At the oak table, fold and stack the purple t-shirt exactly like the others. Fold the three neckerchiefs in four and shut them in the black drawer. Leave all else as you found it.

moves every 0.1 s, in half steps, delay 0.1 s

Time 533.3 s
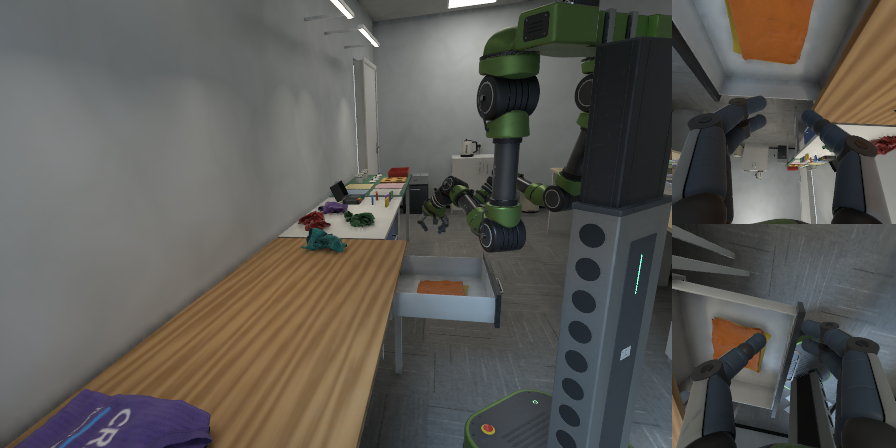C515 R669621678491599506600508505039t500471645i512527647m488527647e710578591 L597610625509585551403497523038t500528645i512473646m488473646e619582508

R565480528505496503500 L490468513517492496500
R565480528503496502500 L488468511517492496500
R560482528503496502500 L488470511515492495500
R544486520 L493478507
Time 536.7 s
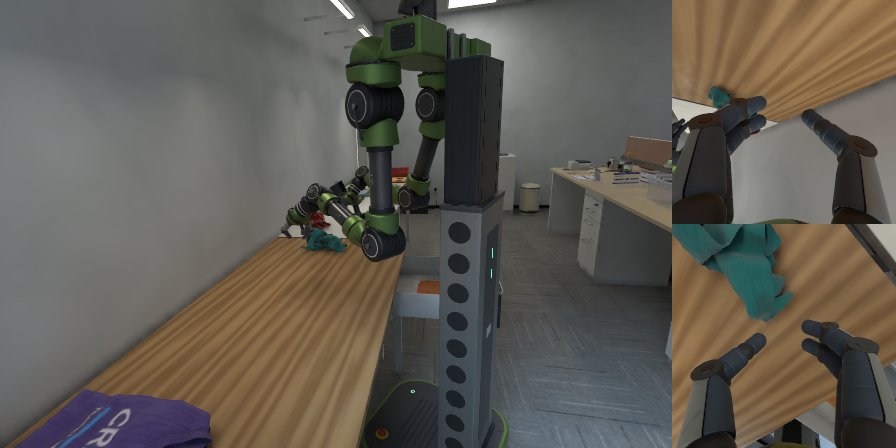C515 R512616693486599503585511552039t500471645i512527647m488527647e580576627 L459603603481579559404497472038t500528645i512473646m488473646e534582507

hold
hold
hold
hold
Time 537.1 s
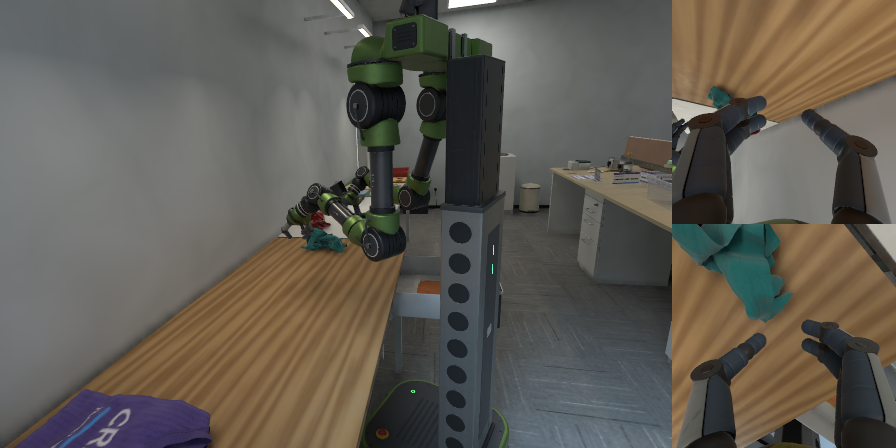C515 R511617693486599503585510552039t500471645i512527647m488527647e579576628 L459603603481579559404498472038t500528645i512473646m488473646e534582507

hold
hold
hold
hold
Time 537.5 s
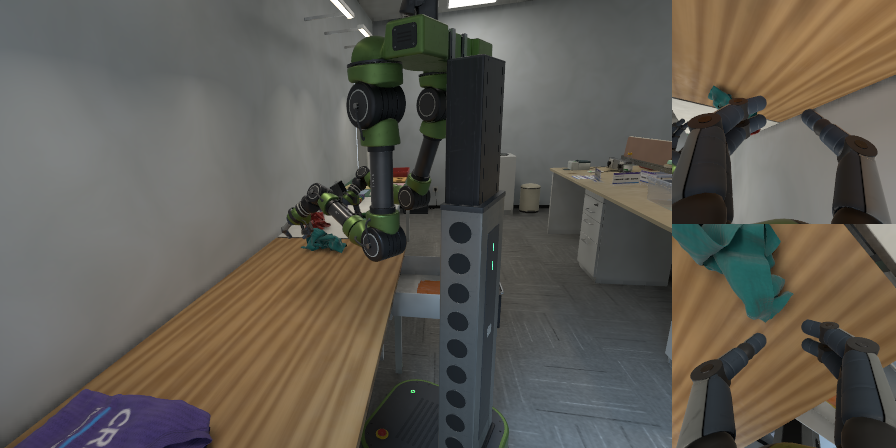C515 R512617693486599503585511552039t500471645i512527647m488527647e579576627 L459603603481579559404497472038t500528645i512473646m488473646e534582507

R491500488498514499500
R483504478498528496500
R476510471496538495500
R474514470496540495500
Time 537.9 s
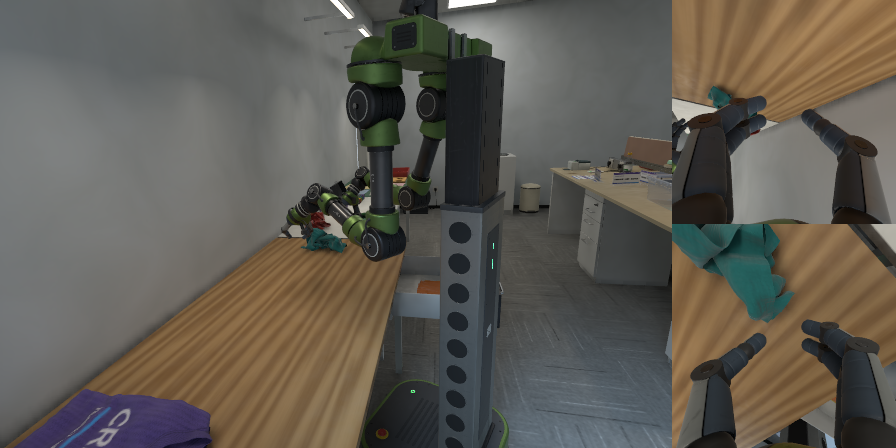C515 R510617691488599503590510543039t500471645i512527647m488527647e580577625 L459603603481579559404498472038t500528645i512473646m488473646e534582507

R475518473496540495500
R475522475494542494500
R479526477494542494500
R479530480496542495500
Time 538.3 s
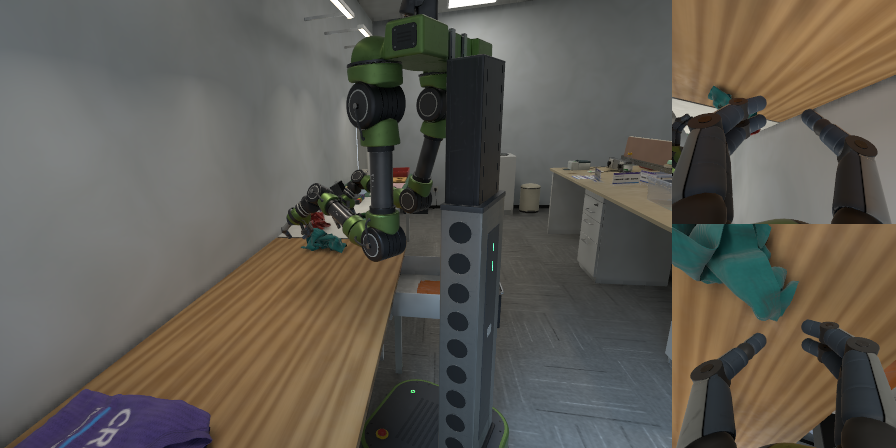C515 R505621687492600502598507520039t500471645i512527647m488527647e580578621 L459603603481579559404498472038t500528645i512473646m488473646e534582507

R479532480496540495500
R481534481496540495500
R482536484496542495500
R482542487499542494500
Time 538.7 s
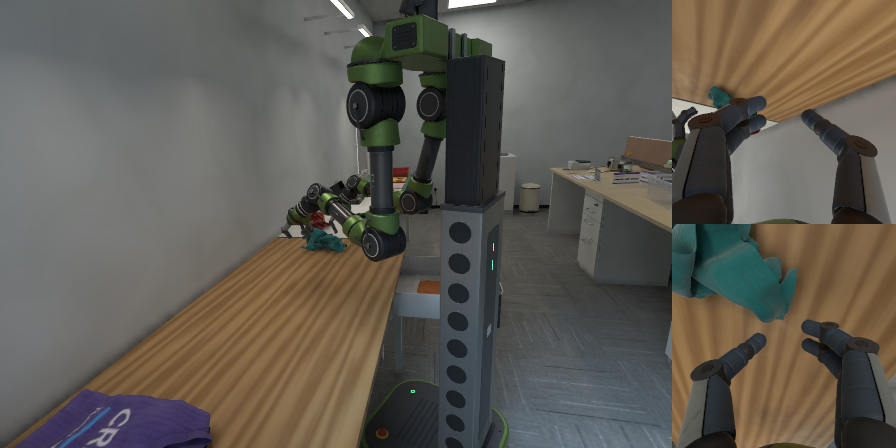C515 R502627684496600501600504496039t500471645i512527647m488527647e580579618 L459603603481579559404498472038t500528645i512473646m488473646e534582507

R484548488499542494500
R486550489499538494500
R491538492499528497500
hold
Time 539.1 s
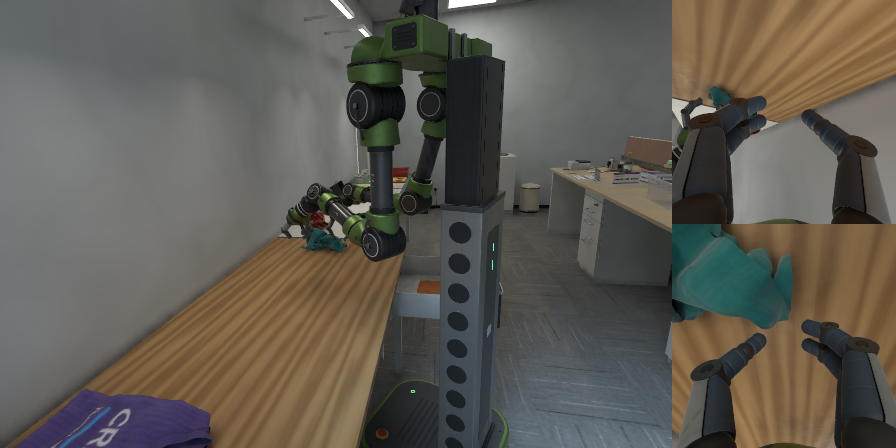C515 R499635682500600500596500472039t500471645i512527647m488527647e579579617 L459603603481579559404498472038t500528645i512473646m488473646e534582507

hold
hold
hold
hold
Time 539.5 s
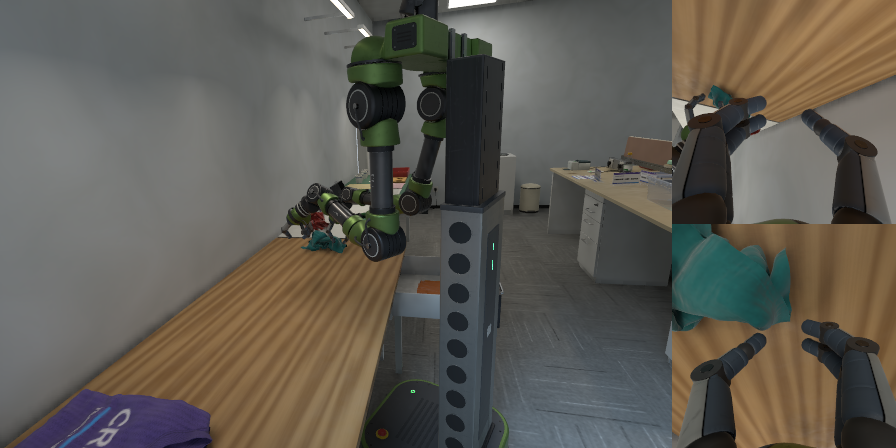C515 R499636682500600500595500468039t500471645i512527647m488527647e579579616 L459603603481579559404498472038t500528645i512473646m488473646e534582507

hold
R507492504500484500500
R513484510500470500500
R516478517500458500500
R517478518500454500500
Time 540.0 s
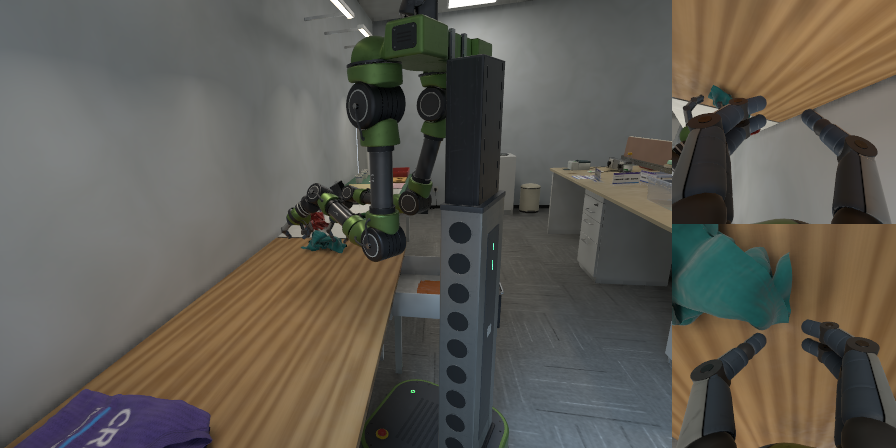C515 R500635683500600500598500481039t500471645i512527647m488527647e578579618 L459603603481579559404498472038t500528645i512473646m488473646e534582507

R514480518500454500500
R514482518500454500500
R513484517498454499500
R512486519500454500500
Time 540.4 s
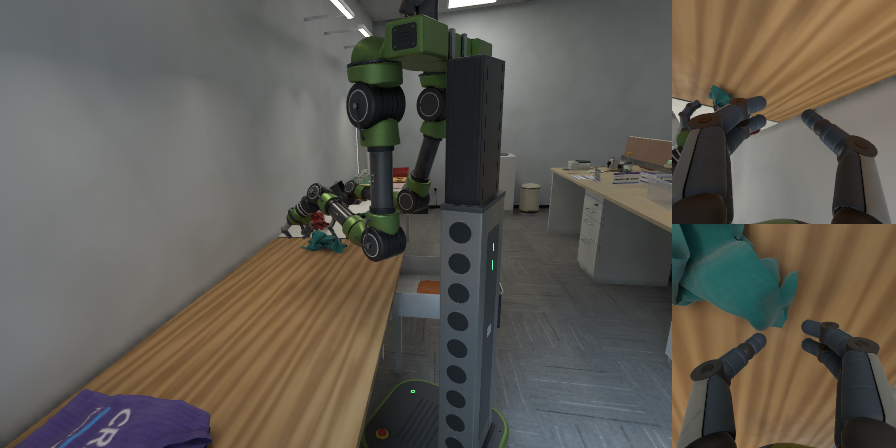C515 R503632687500600500600500509039t500471645i512527647m488527647e577577622 L459603603481579559404498472038t500528645i512473646m488473646e534582507

R510492518500454500500
R508496521500454500500
R508498521500454500500
R510498522500454500500
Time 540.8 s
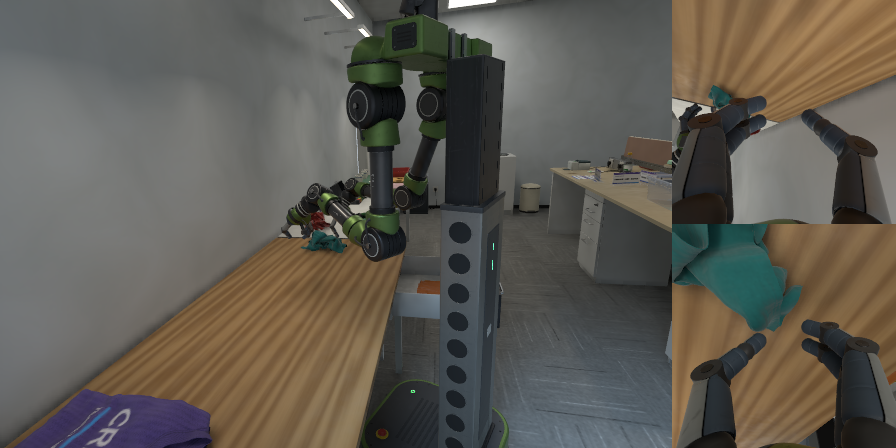C515 R504631690500600500594500535039t500471645i512527647m488527647e574575628 L459603603481579559404498472038t500528645i512473646m488473646e534582507

R510498522500454500500
R508498521500454500500
R507496523500454500500
R507498523500454500500
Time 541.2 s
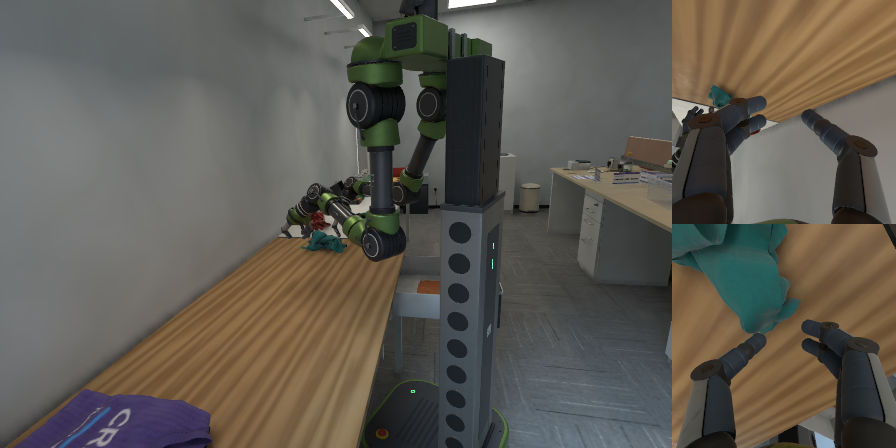C515 R505631694500600500580500559039t500471645i512527647m488527647e571571635 L459603603481579559404498472038t500528645i512473646m488473646e534582507

R508498521500454500500
R508498521500454500500
R508496521500456500500
R508498521501456498500
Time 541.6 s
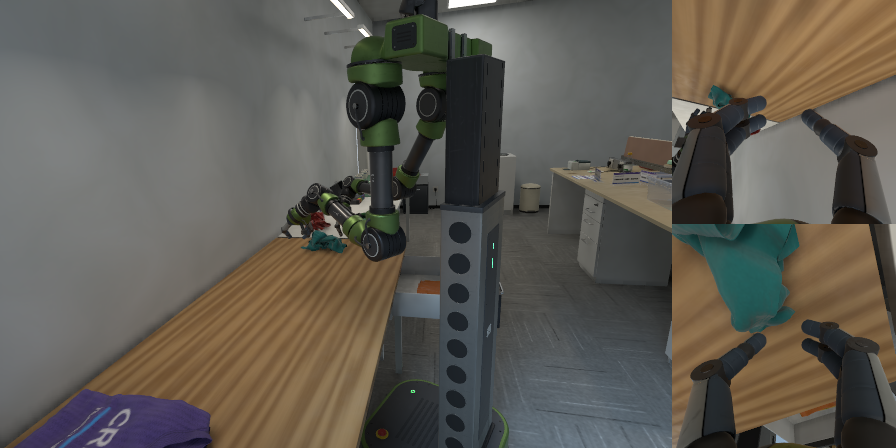C515 R506631698500600500561500579039t500471645i512527647m488527647e567567642 L459603603481579559404498472038t500528645i512473646m488473646e534582507

R506500520501454498500
R504504519501454498500
R500508519500454500500
R498516518500454500500
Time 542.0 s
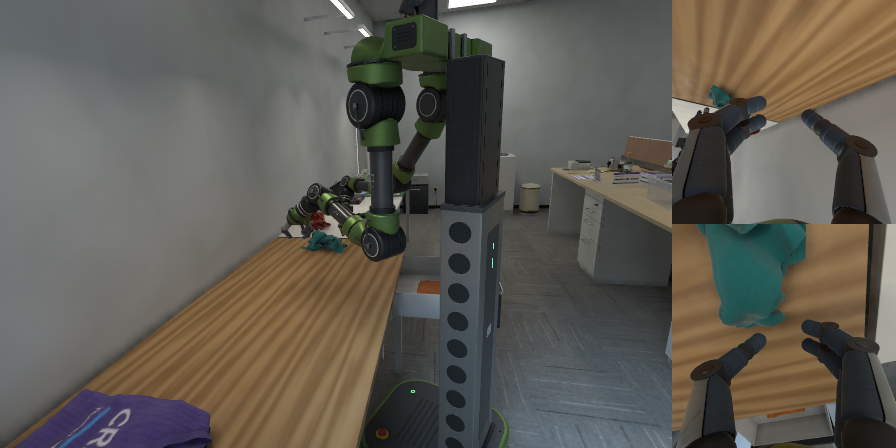C515 R507632702500600500538500593039t500471645i512527647m488527647e563561648 L459603603481579559404497472038t500528645i512473646m488473646e534582507

R497520517500454500500
R497522517500456500500
R498514511500470500500
hold
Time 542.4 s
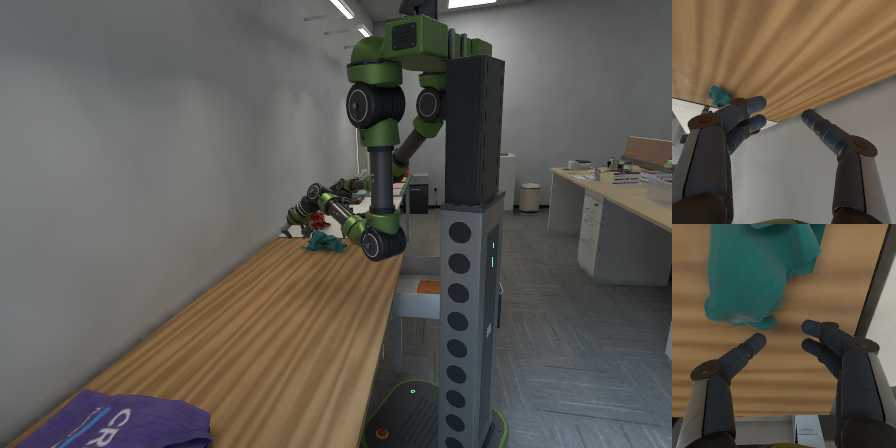C515 R506636705500600500514500599039t500471645i512527647m488527647e557552656 L459603603481579559404497472038t500528645i512473646m488473646e534582507

R501500498
hold
hold
hold
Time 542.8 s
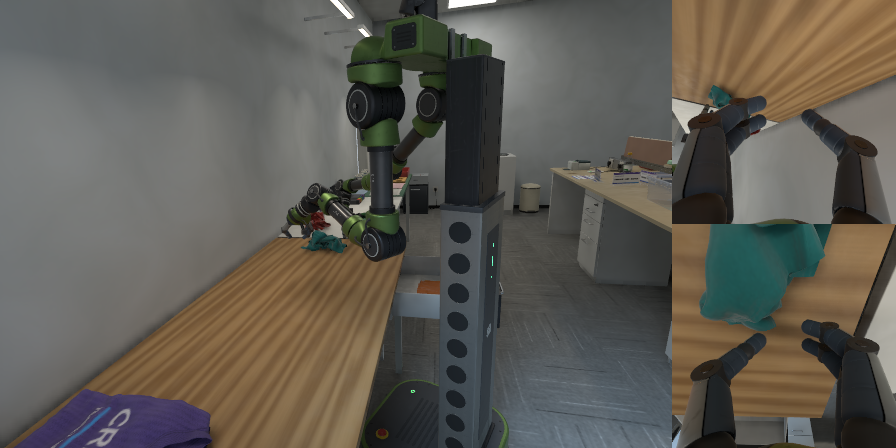C515 R506636706500600500512500599039t500471645i512527647m488527647e556551656 L459603603481579559404498472038t500528645i512473646m488473646e534582507

hold
hold
R500496496
hold
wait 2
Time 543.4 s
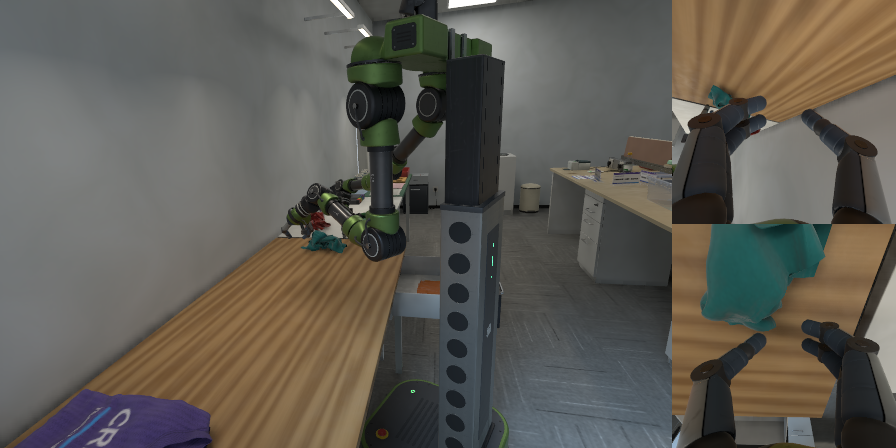C515 R506636705500600500512500599039t500471645i512527647m488527647e556551656 L459603603481579559404498472038t500528645i512473646m488473646e534582507

L501500498
R502508497e495504504 L501510498e499510502
R501524498e495520504 L501524498e499526502
R501538498e496536502 L502538497e499542502
R501540498e496542502 L501542498e498546503
